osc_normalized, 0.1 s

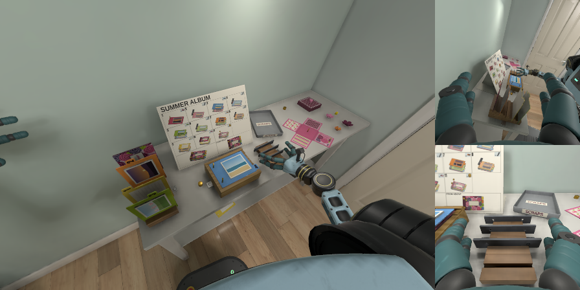R 446 -414 47, 96 15 -26, 15 -99 0, 112, tips 19 -72 128, 19 72 128, -19 72 128, -19 -72 128. L 473 303 363, 22 -97 -15, -93 -25 26, 112, tips 19 66 131, 19 -66 131, -19 -66 131, -19 66 131. Base. Head -20 49. Camera 125 -26 591, 62 -23 -75, -34 -94 0

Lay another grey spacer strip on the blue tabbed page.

[0.000, 0.000, 0.000, 0.000, 0.000, 0.000, -1.00, 0.000, 0.000, 0.000, 0.000, 0.000, 0.000, 0.000, 0.000, 0.000, 0.000, 0.000, 0.000, 0.000, 0.000, 0.000, 0.000, 0.000, 0.000, -1.00, 0.000, 0.000, 0.000, 0.000, 0.000, 0.000, 0.000, 0.000, 0.000, 0.000, 0.000, 0.000, 0.000, 0.000, 0.000, 0.000, 0.000]
